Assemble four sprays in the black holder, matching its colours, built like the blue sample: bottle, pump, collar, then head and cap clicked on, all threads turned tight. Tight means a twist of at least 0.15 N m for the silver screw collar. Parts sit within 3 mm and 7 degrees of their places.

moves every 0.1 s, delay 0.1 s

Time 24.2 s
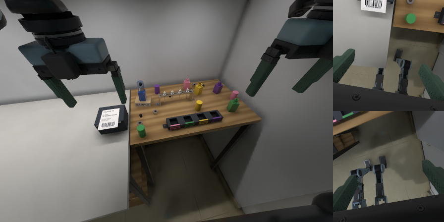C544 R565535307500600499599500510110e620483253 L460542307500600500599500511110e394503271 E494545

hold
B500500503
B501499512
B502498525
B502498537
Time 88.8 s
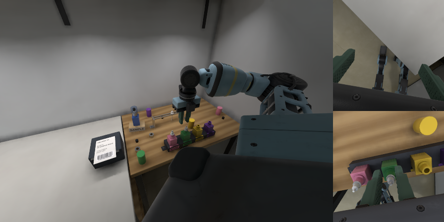C534 R522583360500600500592500539021e595537344 L418546244500600500554500584110e405506170 E443534

R482503549
R482505547
R484506543
R488506534
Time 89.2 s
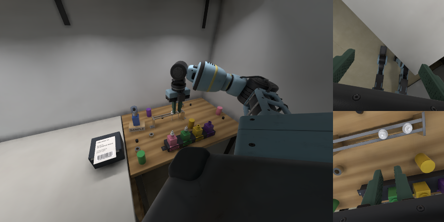C534 R514584381500600499592500540021e583544352 L418546244500600500554500584110e405506170 E443534

R491504523
R495502513
hold
hold
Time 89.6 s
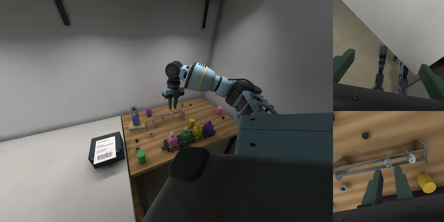C534 R511586389500600500592500540021e578546354 L418546244500600500554500584110e405506170 E443534

hold
R500503501
R500507502
R500512501
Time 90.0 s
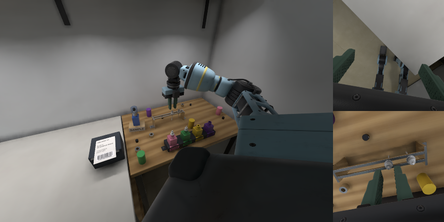C534 R511587390500600500592500540021e578546354 L418546244500600500554500584110e405506170 E443534

R500515500
R500515500
R500511500
R500507500
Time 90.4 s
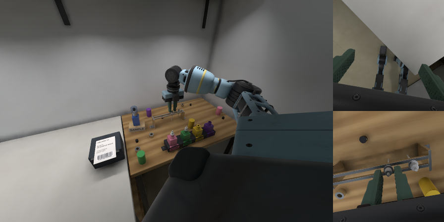C534 R511593390500600500592500539021e579547353 L418546244500600500554500584110e405506170 E443534

R499504500
hold
R500500500
R500500500500500500479
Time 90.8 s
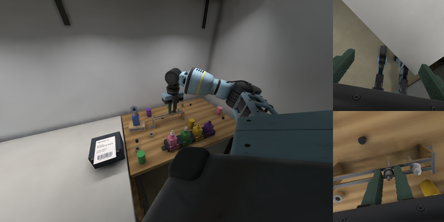C534 R511594390500600500592500539021e578547353 L418546244500600500554500584110e405506170 E443534

hold
R500500500
hold
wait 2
R500494500
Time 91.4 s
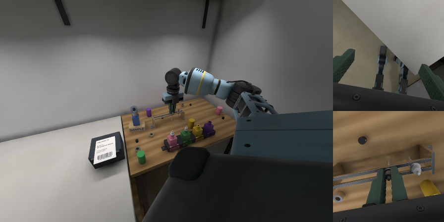C534 R511594390500600500592500540011e578547353 L418546244500600500554500584110e405506170 E443534

R500487500
R500476500e499494501
R501468500
R501467500
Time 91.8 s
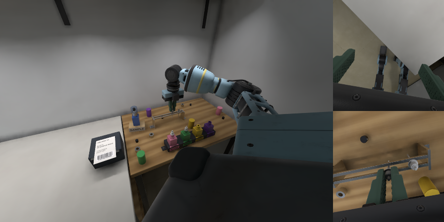C534 R511586390500600500592500540011e578545354 L418546244500600500554500584110e405506170 E443534

R502473499
R509480497
R519487494
R531491488
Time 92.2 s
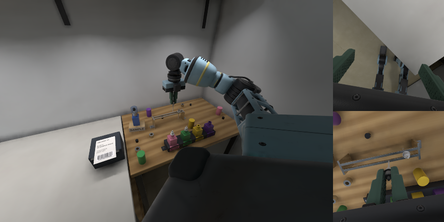C534 R514576389500600500592500540011e580543353 L418546244500600500554500584110e405506170 E443534

R538493481
R540495474
R538497469
R534499463e540485469
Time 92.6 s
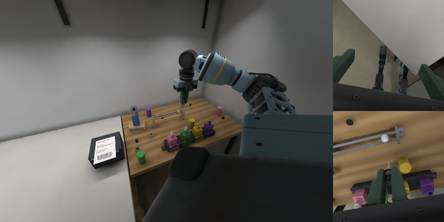C534 R530573380500600501592500540011e598536342 L418546244500600500554500584110e405506170 E443534

R528499458499501500500e535489469
R520500458e527492473
R513501463
R508501473
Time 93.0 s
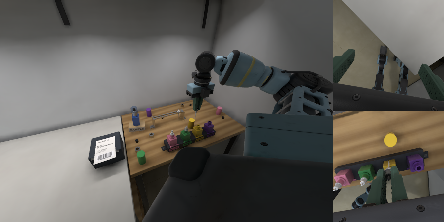C534 R540573363500600501592500539011e611532330 L418546244500600500554500584110e405506170 E443534

R504501484
R501501492
R500500498
hold
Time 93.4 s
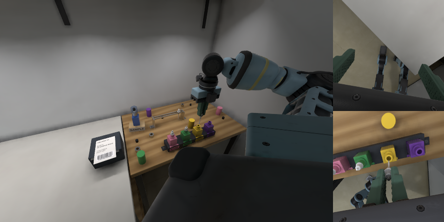C534 R542573356500600500592500539011e613531328 L418546244500600500554500584110e405506170 E443534

hold
R500500501
R500501502
R500502503
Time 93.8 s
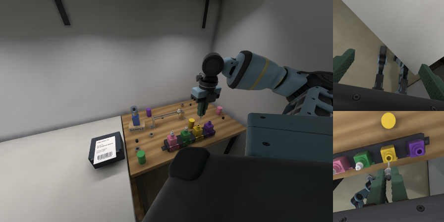C534 R542573357500600500592500539011e613531328 L418546244500600500554500584110e405506170 E443534

R500504502
R500509500
R500513500
R500517500
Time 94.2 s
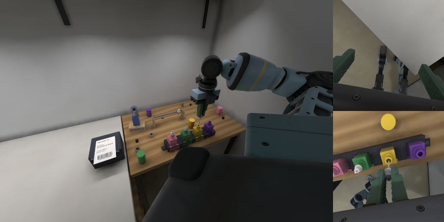C534 R542577357500600500592500539011e613531327 L418546244500600500554500584110e405506170 E443534

R500519500
R500518500
R500516500
R500513500
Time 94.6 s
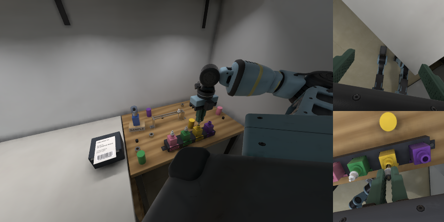C534 R542584357500600500592500539011e613530327 L418546244500600500554500584110e405506170 E443534

R500511500
R500509500
R500507500e500505501
R500504500e500505501
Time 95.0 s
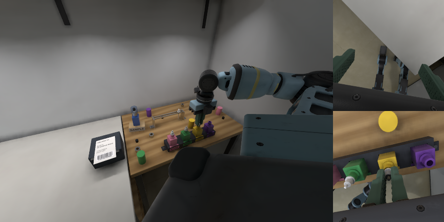C534 R542588357500600500592500539011e613531327 L418546244500600500554500584110e405506170 E443534

R500503500e500501500
hold
hold
hold
R500500500500500500513
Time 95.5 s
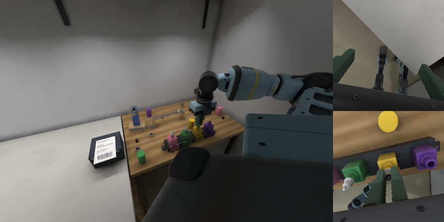C534 R542589357500600500592500539011e613531327 L418546244500600500554500584110e405506170 E443534

hold
hold
hold
hold
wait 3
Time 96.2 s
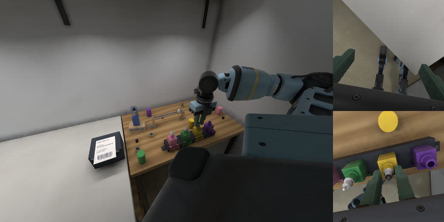C534 R542589357500600500592500539024e613531327 L418546244500600500554500584110e405506170 E443534

R499498502
R497494505
R493492512
R487492523
R481494533500500500497
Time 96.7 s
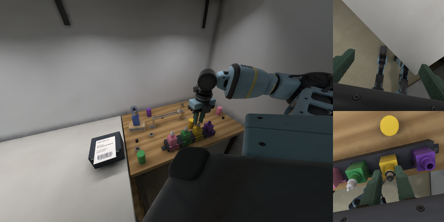C534 R540586361500600500592500539024e610532331 L418546244500600500554500584110e405506170 E443534

R478496539
R476498543
R475500544
R476501541
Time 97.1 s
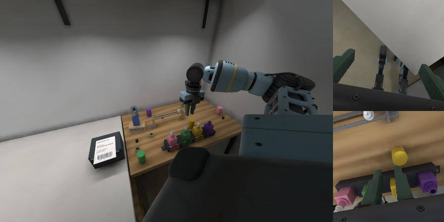C534 R530585378500600499592500539021e596538344 L418546244500600500554500584110e405506170 E443534

R479501536
R484501529
R489501519501499500500
R494501510
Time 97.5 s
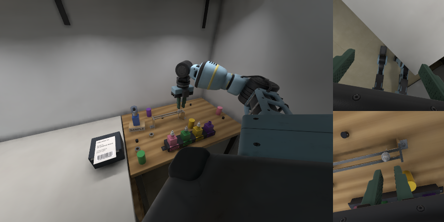C534 R522586392500600499592500539021e585543350 L418546244500600500554500584110e405506170 E443534

R498500504501500500500
hold
hold
hold
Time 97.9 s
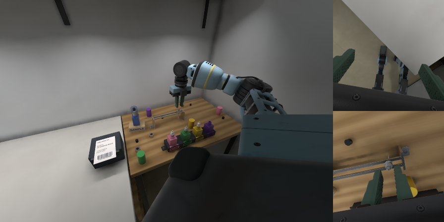C534 R521586394500600500592500539021e584543351 L418546244500600500554500584110e405506170 E443534

R500504500
R500507500
R500512500
R501515500
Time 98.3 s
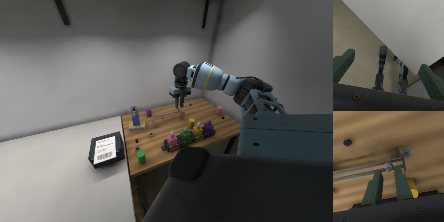C534 R521589394500600500592500539021e585543351 L418546244500600500554500584110e405506170 E443534

R500514500
R500511499
R500507499
R500504500
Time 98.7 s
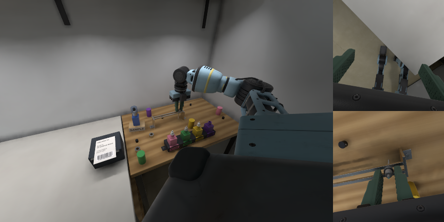C534 R522594394500600500592500539021e585543350 L418546244500600500554500584110e405506170 E443534

hold
hold
R500500500500500500479
hold
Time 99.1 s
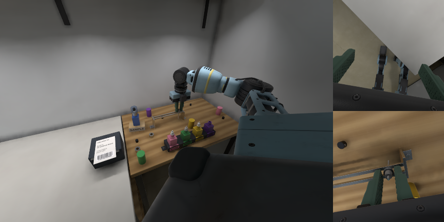C534 R521594394500600500592500539018e585544350 L418546244500600500554500584110e405506170 E443534

hold
hold
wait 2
R500494500
R500487500
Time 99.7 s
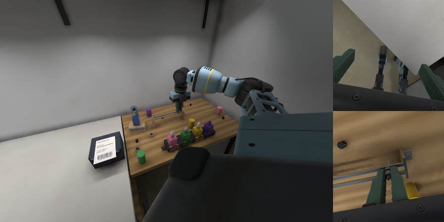C534 R522594394500600500592500539011e585543350 L418546244500600500554500584110e405506170 E443534

R500476500
R500468500
R500468500
R502472499
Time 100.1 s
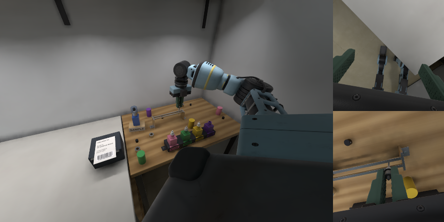C534 R521583394500600500592500539011e584543351 L418546244500600500554500584110e405506170 E443534

R508480494
R515487488
R525491480
R533493473e537488479
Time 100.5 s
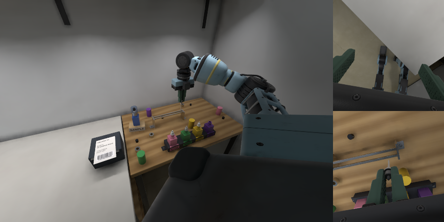C534 R526575390500600501592500539011e590540348 L418546244500600500554500584110e405506170 E443534

R538495470
R539497469
R539499468
R539500468e536490462
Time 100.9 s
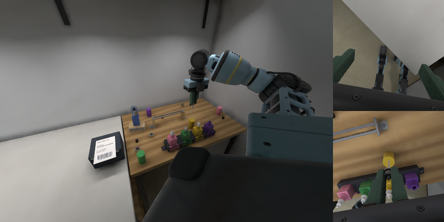C534 R542572378500600501592500539011e607534334 L418546244500600500554500584110e405506170 E443534

R535500471e531495464
R531501475
R522501482
R513501489
